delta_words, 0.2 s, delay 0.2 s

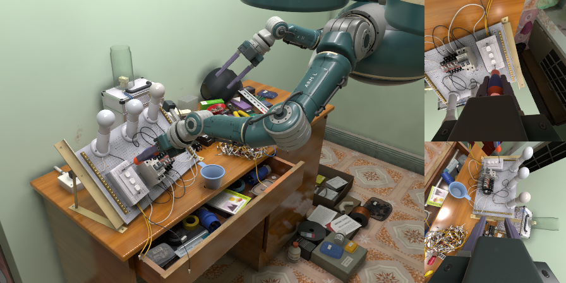R 41 478 1197, -70 69 -15, -69 -63 35, 42. L -180 581 899, -67 64 37, -61 -19 -77, 25. Camera 909, 0 51 86, 100 0 0

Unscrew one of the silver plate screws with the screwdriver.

R right 0 L away 2 tipaway 37 ccw 37 tipright 21 close 25
